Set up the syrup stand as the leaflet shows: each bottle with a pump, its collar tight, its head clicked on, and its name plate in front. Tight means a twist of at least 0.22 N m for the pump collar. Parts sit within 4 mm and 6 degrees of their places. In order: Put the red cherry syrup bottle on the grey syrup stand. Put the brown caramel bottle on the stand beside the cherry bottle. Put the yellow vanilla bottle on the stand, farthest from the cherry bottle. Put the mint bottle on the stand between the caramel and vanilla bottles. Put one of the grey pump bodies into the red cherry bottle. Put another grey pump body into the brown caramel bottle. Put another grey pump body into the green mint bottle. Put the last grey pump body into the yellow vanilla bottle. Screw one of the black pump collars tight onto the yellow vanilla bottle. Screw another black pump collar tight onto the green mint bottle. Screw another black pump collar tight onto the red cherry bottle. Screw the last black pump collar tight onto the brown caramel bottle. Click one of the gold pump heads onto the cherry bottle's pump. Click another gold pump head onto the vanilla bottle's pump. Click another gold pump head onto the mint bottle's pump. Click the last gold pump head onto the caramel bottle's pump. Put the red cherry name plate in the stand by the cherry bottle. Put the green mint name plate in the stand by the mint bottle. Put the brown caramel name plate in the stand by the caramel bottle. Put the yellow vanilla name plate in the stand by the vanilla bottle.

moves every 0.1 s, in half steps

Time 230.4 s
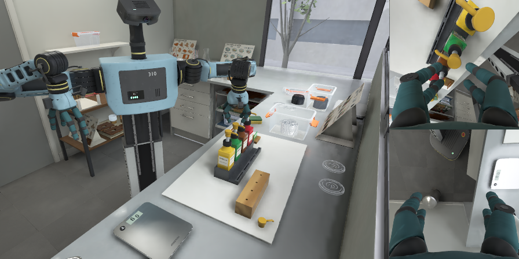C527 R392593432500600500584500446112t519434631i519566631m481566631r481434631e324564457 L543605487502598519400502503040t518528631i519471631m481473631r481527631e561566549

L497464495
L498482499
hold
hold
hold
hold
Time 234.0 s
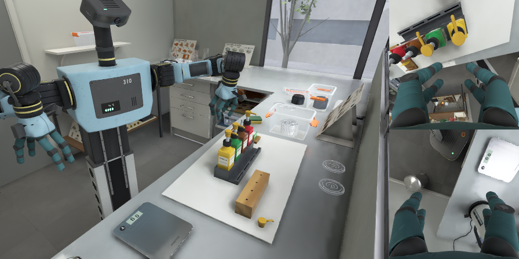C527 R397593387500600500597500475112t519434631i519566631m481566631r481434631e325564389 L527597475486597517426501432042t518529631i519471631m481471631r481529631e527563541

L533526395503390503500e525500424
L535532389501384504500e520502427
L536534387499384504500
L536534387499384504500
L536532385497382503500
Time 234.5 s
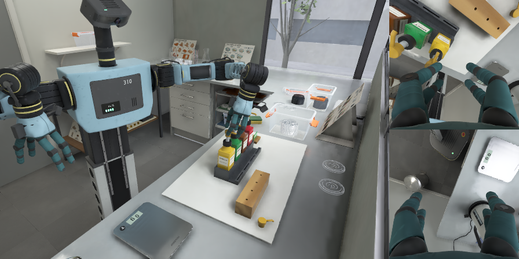C527 R397593387500600500597500475112t519434631i519566631m481566631r481434631e325564389 L534603452473596503497502400042t518529631i519471631m481471631r481529631e532563524

L536534385497382503500
L534534385495382503500
L534534385493382502500
L534534387491382502500
L531536388491382502500e496506447
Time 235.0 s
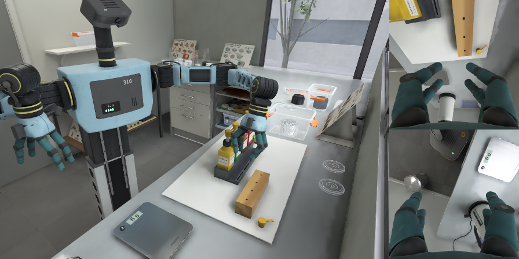C527 R397593387500600500597500475112t519434631i519566631m481566631r481434631e325564389 L544612423481595476583502444042t518529631i519471631m481471631r481529631e533565511

L532542395490382499500e495504445
L531550403490382497500
L530564415490382497500
L527576425490382497500
L526592437491388495500
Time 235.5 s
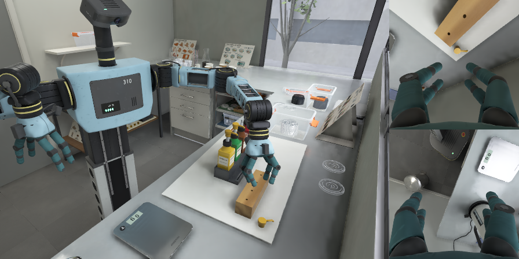C527 R397593387500600500597500475112t519434631i519566631m481566631r481434631e325564389 L551623404507594467597501523042t518529631i519471631m481471631r481529631e530567497

L527604447493400494500
L526610458495428495500
L526606466495460496500
L519594476
L511578489
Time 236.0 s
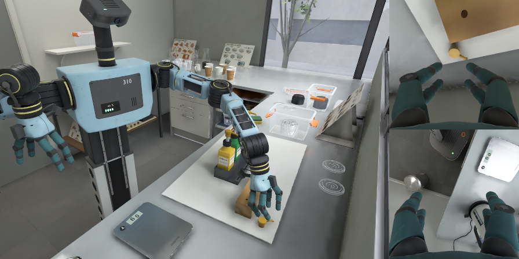C527 R397593386500600500597500475112t519434631i519566631m481566631r481434631e325564389 L558648393524593473574501567042t518529631i519471631m481471631r481529631e523577481

L504552499499500498500
L499528502
hold
hold
hold
hold
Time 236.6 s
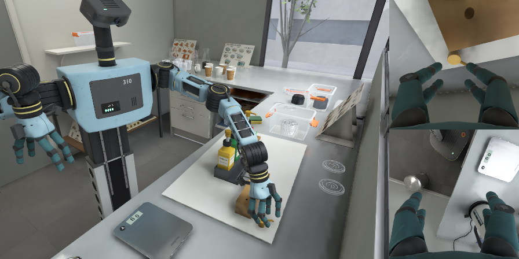C527 R397593386500600500597500475112t519434631i519566631m481566631r481434631e325564389 L558653393525593472574500567042t518529631i519471631m481471631r481529631e521581478

hold
hold
L500498506
hold
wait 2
L499502502t500499500i500501500m500501500r500498500
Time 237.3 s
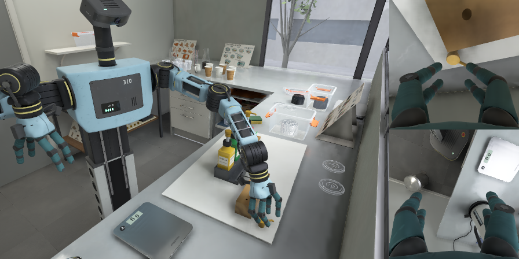C527 R397593386500600500597500475112t519434631i519566631m481566631r481434631e325564389 L559653393525593472574500567042t518529631i519471631m481471631r481529631e521581479

L499510502500502500500t500495500i500505500m500505500r500495500
L498520501500504500500
L497526503500504500500i500505499m500506499r500494499
L497526503t500489497i500517495m500517495r500482494
L499516504t500499500i500501500m500501500r500499500
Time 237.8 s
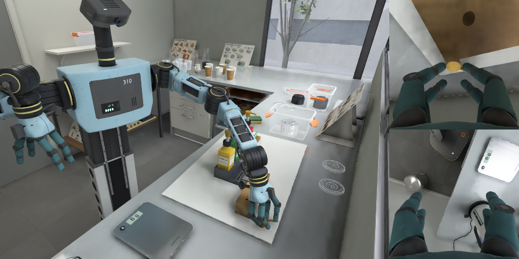C527 R397593386500600500597500475112t519434631i519566631m481566631r481434631e325564389 L558658393524593472576500565023t518520630i519481629m481482629r481517629e520583478

Lr500503501
L499502504t500504501i500494502
Lt500496501i500503501m500504501r500497501
Lt500489500i500511500m500510500r500490500
Lt500494498i500510497m500510497r500490497
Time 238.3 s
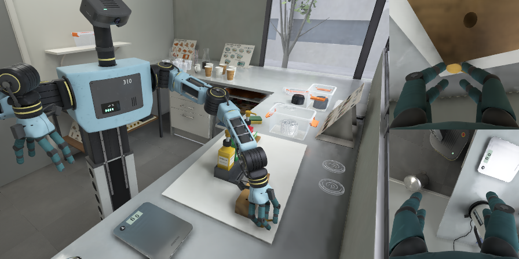C527 R397593386500600500597500475112t519434631i519566631m481566631r481434631e325564389 L558658393524593472576500565024t518520631i519479631m481481631r481519631e520583477

Lt500483493i500526488m500525488r500474488
Lt500474485i500540474m500535476r500465476
Lt500471484i500542472m500533476r500467476
Lt500470484i500543471m500528479r500472479
Lt500471485m500528480
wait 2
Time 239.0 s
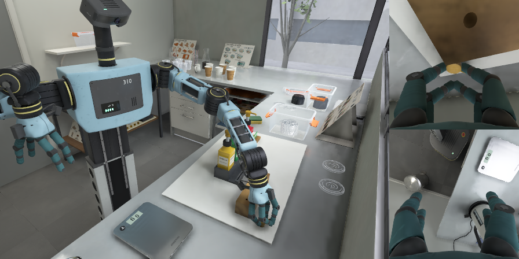C527 R397593386500600500597500475112t519434631i519566631m481566631r481434631e325564389 L558658393524593472576500565020t518517630i519481631m481495626r481505626e520583478

L496478507500502500500
L496454515500504500500
L499430535498508499500
L507418556500512500500
L526418584499516502500
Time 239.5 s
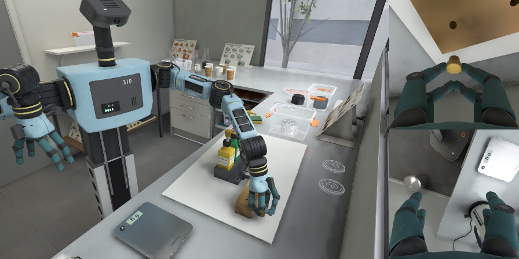C527 R397593386500600501597500475112t519434631i519566631m481566631r481434631e325564389 L558650396524593471578500563020t518517630i519481631m481495626r481505626e526578486

L548424605499518502500e541460607
L562430619499518502500e532462615
Re502500499 L568432623499518502500
L568434623502518501500
L568432623502518501500
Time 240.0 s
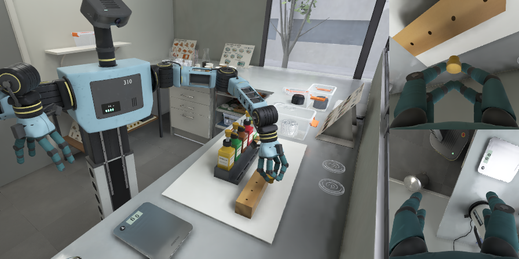C527 R397593387500600500597500475112t519434631i519566631m481566631r481434631e325564389 L569634420520592467585500552020t518517630i519481631m481495626r481505626e533569512

L563432625500518500500
L554432627499520502500
L536428631500520500500
L517426633500520500500
L490426632500520500500
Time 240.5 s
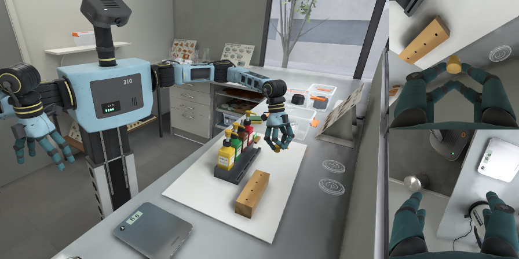C527 R397593387500600500597500475112t519434631i519566631m481566631r481434631e325564389 L581617451515592464592500538020t518517630i519481631m481495626r481505626e530566534

L468426630502520501500
L447428624502520501500
L433430620501518502500
L427432619501518502500
L424434618501520502500
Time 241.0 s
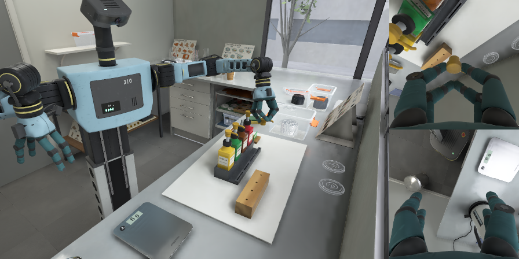C527 R397593387500600500597500475112t519434631i519566631m481566631r481434631e325564389 L570601478510592462597500525020t518517630i519481631m481495626r481505626e517566557

L422440617501522502500e426516573
L424452610501522502500e428522563
L435498577501524504500e438522549
L452544538501524504500e458516530
L473568507501518502500
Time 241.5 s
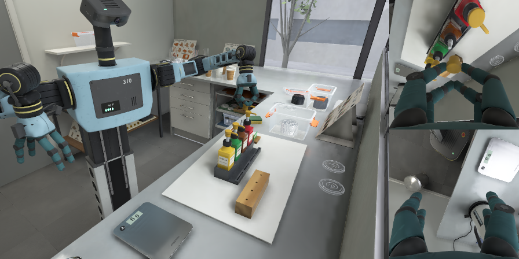C527 R397593387500600500597500475112t519434631i519566631m481566631r481434631e325564389 L555597498503592461600500508020t518517630i519481631m481495626r481505626e502570571

L489562495499512502500
L496540493t500472486i500544470
L497518497500502500500
hold
hold
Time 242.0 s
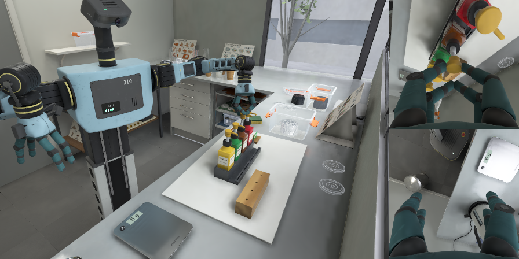C527 R397593387500600500597500475112t519434631i519566631m481566631r481434631e325564389 L554605497501592461600501503020t518517630i519481631m481495626r481505626e501570572

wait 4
L498498499
hold
hold
hold
L496502499502500501500
L494504498502500499500
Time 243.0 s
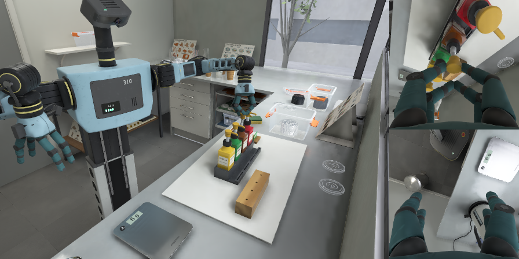C527 R397593387500600500597500475112t519434631i519566631m481566631r481434631e325564389 L554605497501592462600501503020t518517630i519481631m481495626r481505626e501570572

L494508498
L494510500
L496512501
L498512501
L498512501
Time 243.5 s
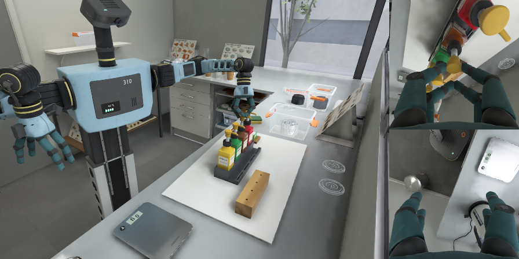C527 R397593387500600500597500475112t519434631i519566631m481566631r481434631e325564389 L553608497501593462600500503020t518517630i519481631m481495626r481505626e501570572

L498512501
L499514502
L499516502
L499518502
L499520502i499544469
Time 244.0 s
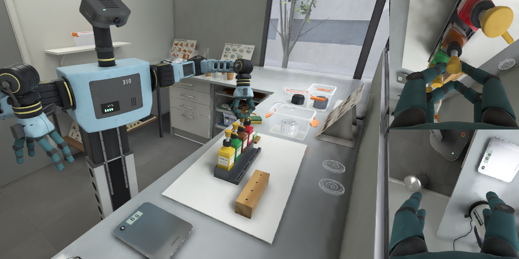C527 R397593387500600500597500475112t519434631i519566631m481566631r481434631e325564389 L553609497502593463600500503020t518517630i519481631m481495626r481505626e500570572

L500520500
hold
hold
L499508502t501479491i499536480m500522486r500478486
L499504502t500492498i500513495m500508496r500492496
Lt500501500i500499500m500499500r500501500
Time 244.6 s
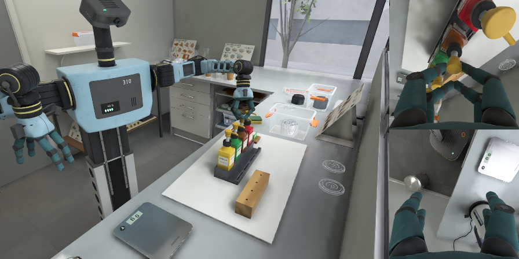C527 R397593387500600500597500475112t519434631i519566631m481566631r481434631e325564389 L553610497502593463600500503021t518518630i519481631m481495626r481505626e500570572

L500502500t500503500i500497500m500497500r500503500
Lt500505500i500495500m500495500r500504500
Lt500510501i500491500m500485503r500515503
Lt501510501i500491500m500483504r500517504
L498494501t501505501i500496501m500485504r500516504
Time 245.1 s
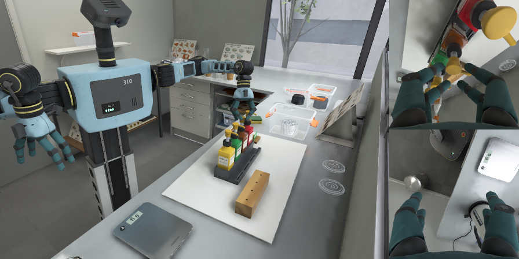C527 R397593387500600500597500475112t519434631i519566631m481566631r481434631e325564389 L553611496501593462600500503039t518528631i519473631m481483629r481517629e500570572

L498476506502500501500t501500500i500499500m500490502r500510502
L499454512504504501500t500494500i500506500m500503501r500497501
L508444538508512500500t500488500i500512500m500504501r500496501
L519446567513522499500t500489500e508502494
L534470601517528499500t500495500i500505500m500505500r500495500e502502499
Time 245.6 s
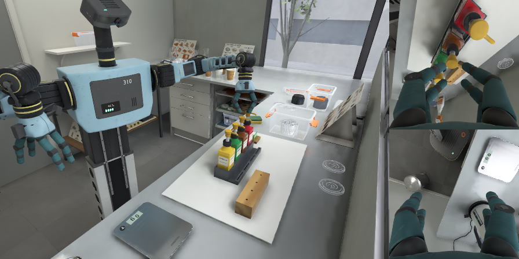C527 R397593387500600500597500475112t519434631i519566631m481566631r481434631e325564389 L554603501499594465600500499027t519521631i519478631m481479631r481521631e501569572

L546494625521530498500i500502499m500502499r500497499
L555514638521532498500t500495498i500508497m500510497r500490497
L556522642522532496500t500499500i500501500m500501500r500499500e502494499
L554530640524534494500t500495499i500508498m500508498r500492498e503500497
L552544633525536491500t500491497i500514495m500514495r500486495
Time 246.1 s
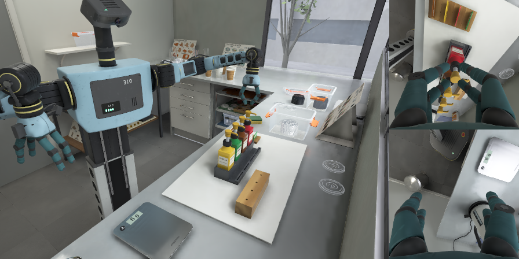C527 R397593387500600500597500475112t519434631i519566631m481566631r481434631e325564389 L565603529494598480597500476015t519516630i519485630m481485630r481515630e501569572

L544576612526538489500t500499500i500502500m500502500r500498500
L532606588526538489500t500504501i500495502m500495502r500506502
L516632554522530489500r500509503
L507642527515520492500e496508501
L499638510508512494500i500497501m500497501e505512497
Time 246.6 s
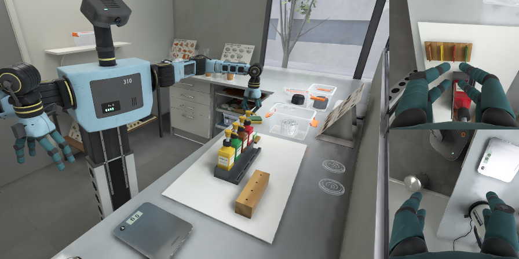C527 R397593387500600500597500475112t519434631i519566631m481566631r481434631e325564389 L574628550498600498587501450015t519516631i519485631m481485631r481515631e501568572

L497624503e508510494
L495602503e510506493
L496576501e513504491
L496544501e505504495
L498518501
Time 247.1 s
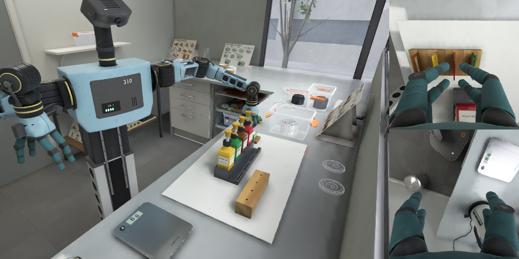C527 R397593387500600500597500475112t519434631i519566631m481566631r481434631e325564389 L574648550499600500585501448017t519517631i519484631m481484631r481516631e504570570

hold
hold
hold
L498510499t500499500i500503499m500503499r500498499
L498522499501498498500t500496499i500508498m500508498r500493498
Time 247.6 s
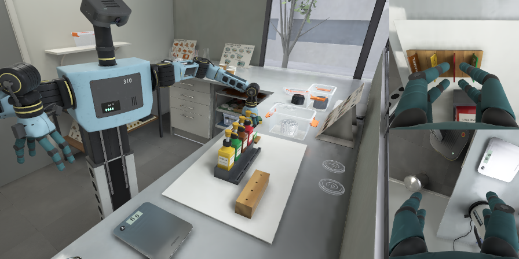C527 R397593387500600500597500475112t519434631i519566631m481566631r481434631e325564389 L574651550500600500585500448015t519516631i519485631m481485631r481515630e504570570

L498530499t500499500i500502500m500502500r500498500
L498528501t500497499i500506498m500506498r500494498
L498518499t500501501i500497501m500497501r500503501
Lr500503501
Lt500501501
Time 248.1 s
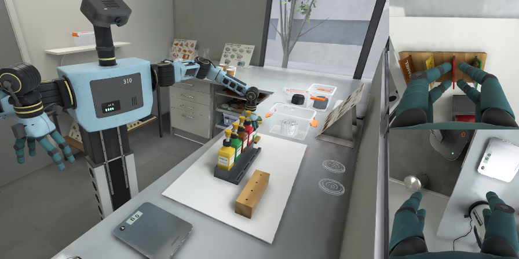C527 R397593387500600500597500475112t519434631i519566631m481566631r481434631e325564389 L574656550500600500586500449012t519515631i519487630m481487631r481514630e506570569

L498498501t500496500i500503501m500503501r500498501
Lt500495500
Lt500495500m500505500r500496500
Lt500495500i500505500m500505500r500495500
Lt500495500i500505500m500505500r500495500
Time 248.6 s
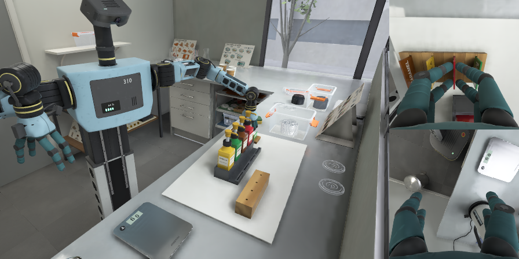C527 R397593387500600500597500475112t519434631i519566631m481566631r481434631e325564389 L574656550500600500586500449002t519509631i519491631m481491631r481510631e506570569

Lt500495500i500505500m500505500
Lt500499499i500502499m500502499r500499499
Lt500497498i500507497m500506497r500495498
Lt500493496i500512494m500511494r500490495
Lt500491496i500514493m500513493r500487494
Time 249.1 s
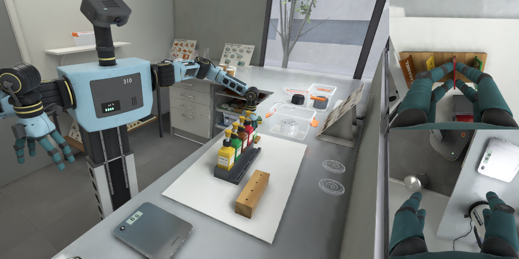C527 R397593387500600500597500475112t519434631i519566631m481566631r481434631e325564389 L574656550500600500586500449000t519508631i519493631m481493631r481508631e505570569

L498496499i500513494m500512494
L498490499i500512494
L498480499
L498472499
L498468501
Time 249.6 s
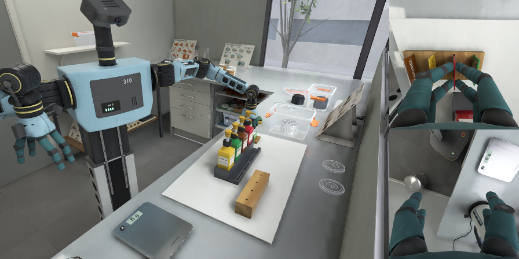C527 R397593387500600500597500475112t519434631i519566631m481566631r481434631e325564389 L574652550500600500586500449000t519507631i519493631m481494631r481508631e505570569

L498476501
hold
hold
hold
L499482498499500502500
L504462495501500504500
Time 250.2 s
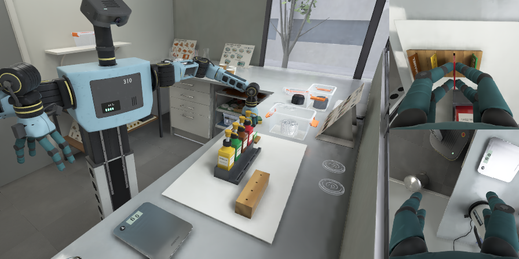C527 R397593387500600500597500475112t519434631i519566631m481566631r481434631e325564389 L574650550500600500586500449000t519507631i519493631m481494631r481508631e504570570

L520448481502500507500
L539446465501500511500
L566462442503500513500
L585482420502500515500
L579494395504500516500
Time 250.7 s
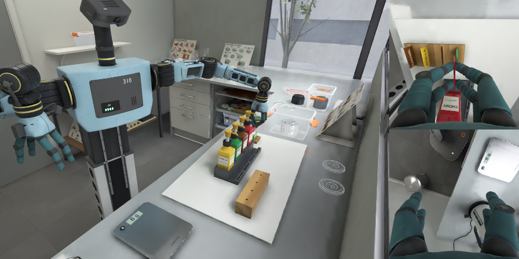C527 R397593387500600500597500475112t519434631i519566631m481566631r481434631e325564389 L584640541491600501586508449000t519507631i519493631m481494631r481508631e517568558

L557498377504500516500
L514498369504500516500
L476502371504498514500
L453518393503498513500
L448534417503500513500
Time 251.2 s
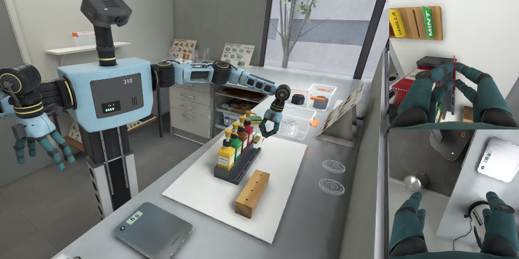C527 R397593387500600500597500475112t519434631i519566631m481566631r481434631e325564389 L587641514479598504584520450000t519507631i519493631m481494631r481508631e529569537

L458548451501500511500
L472550475500500508500
L485534494
hold
L496502501500500500500
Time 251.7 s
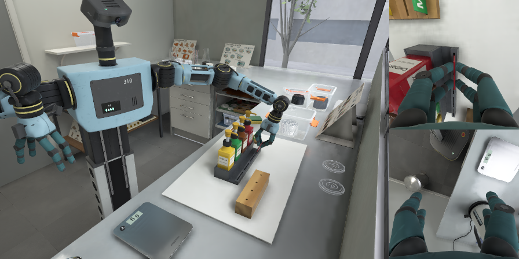C527 R397593387500600500597500475112t519434631i519566631m481566631r481434631e325564389 L581650507473596504583525450000t519507631i519493631m481494631r481508631e529572534

hold
hold
L498496501499502502500
L497496503
hold
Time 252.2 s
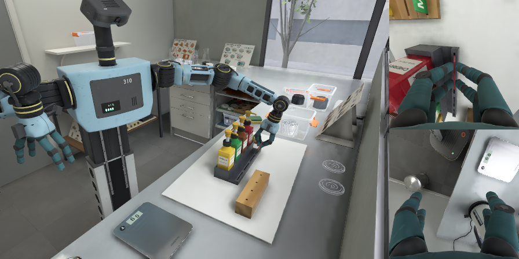C527 R397593387500600500597500475112t519434631i519566631m481566631r481434631e325564389 L581650507472596504582526450000t519507631i519493631m481494631r481508631e530572534

L497498503498502499500
hold
hold
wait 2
L498498499
L498500499
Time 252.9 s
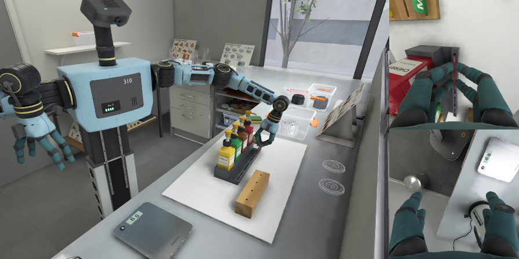C527 R397593387500600500597500475112t519434631i519566631m481566631r481434631e325564389 L581650507472596504582526449000t519507631i519493631m481494631r481508631e530572534

L498504501500502500500
L497508503
L495510503
L496508501
L496506501
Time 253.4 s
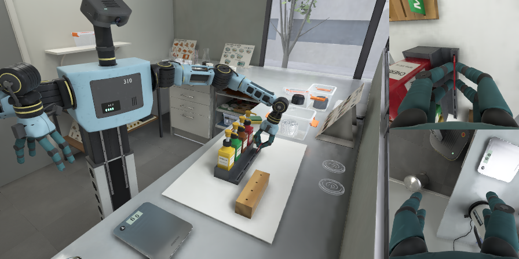C527 R397593387500600500597500475112t519434631i519566631m481566631r481434631e325564389 L581652508472596504581526448000t519507631i519493631m481494631r481508631e530573534

L497504503502500499500
L497502503503500497500
L498502501507502496500
L494502498510504493500e505490497
L492504498512504493500
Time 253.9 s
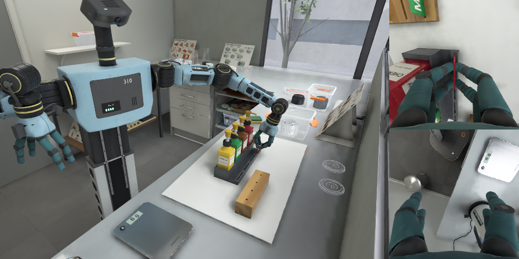C527 R397593387500600500597500475112t519434631i519566631m481566631r481434631e325564389 L581653508475596509581526448000t519507631i519493631m481494631r481508631e530572534

L490506497510502493500
L487506501
L489506503
L490506506
L493504504
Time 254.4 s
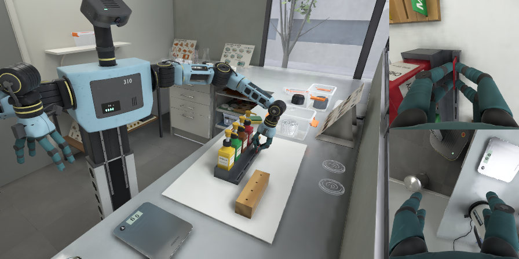C527 R397593387500600500597500475112t519434631i519566631m481566631r481434631e325564389 L579654508478597513582526449000t519507630i519493631m481494631r481508630e529571535

hold
hold
hold
Lt500496498i500507497m500506497r500494497
Lt500501500i500501500m500501500r500501500
Lt500502500i500498500m500498500r500502500
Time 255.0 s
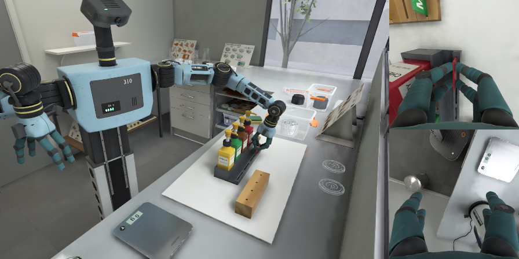C527 R397593387500600500597500475112t519434631i519566631m481566631r481434631e325564389 L579655508478597513582526449000t519508630i519492631m481493631r481508630e529571535

Lt500504500i500496500m500496500r500504500
Lt500504500i500496500m500496500r500504500
hold
Lt500502500i500497500m500497500
Lm500497500
Lt500501501
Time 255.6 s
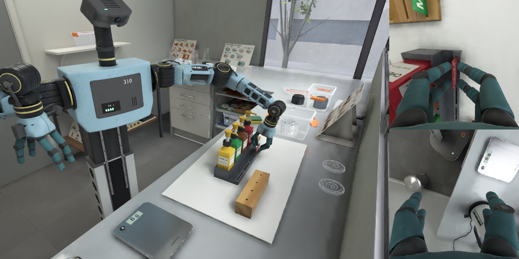C527 R397593387500600500597500475112t519434631i519566631m481566631r481434631e325564389 L579655508478597513582526449010t519513631i519487631m481487631r481513631e529571535

hold
hold
L500476500
L507456504499500498500t500503500i500497500m500497500r500503501
L531450523498500493500
L557458547494500490500
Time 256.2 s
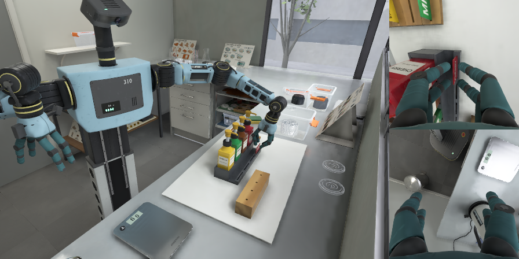C527 R397593387500600500597500475112t519434631i519566631m481566631r481434631e325564389 L580650509479597513582525448013t519515632i519485631m481485631r481514631e529570537

L574470579492500485500r500502500
L573478603488498482500
L532482623489498480500
L482486630489498478500
L446492620491498481500
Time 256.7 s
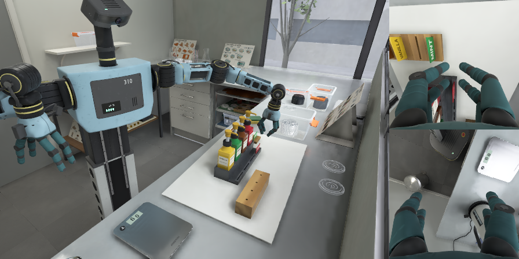C527 R398593386500600500597500475112t519434631i519566631m481566631r481434631e325564389 L592644531491600505585510448017t519517632i519484631m481483631r481517631e524569547

L435504598490498483500
L454522560
L478538527497500495500
L494532507
L498518499
